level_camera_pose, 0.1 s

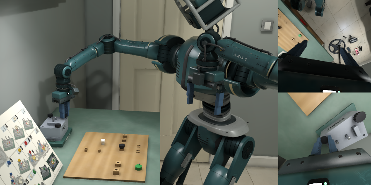R -330 572 1456, 0 100 0, -45 0 -89, 22. L 220 358 1026, 0 100 0, 60 0 -80, 110. Base. Camera 671, 1 30 95, 100 -3 0
R418643614500600500455500411022 L555589507500600500560500420110 B500500500

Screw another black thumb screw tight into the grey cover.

R417643614500600501415500447017
